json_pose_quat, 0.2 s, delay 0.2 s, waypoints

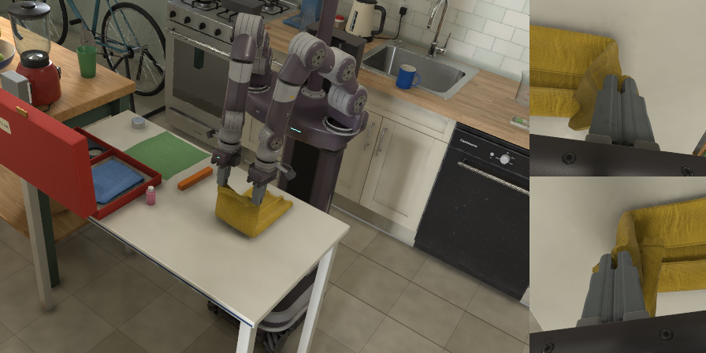R 413 -25 961, 11 0 -99, -99 0 -11, 4. L 412 118 961, 12 0 -99, 99 0 12, 4. Base. Camera 1601 858 2048, -70 -42 -58, -59 80 12
{"right": {"position": [0.413, -0.025, 0.961], "rotation": [0.037, -0.707, 0.705, -0.039], "gripper": 0.004}, "left": {"position": [0.412, 0.118, 0.961], "rotation": [0.045, 0.706, 0.705, 0.043], "gripper": 0.004}, "base": [0.000, 0.000, 0.000]}

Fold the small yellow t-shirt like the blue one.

{"right": {"position": [0.390, -0.025, 0.980], "rotation": [0.045, -0.706, 0.705, -0.049], "gripper": 0.000}, "left": {"position": [0.388, 0.117, 0.980], "rotation": [0.053, 0.706, 0.705, 0.053], "gripper": 0.000}}
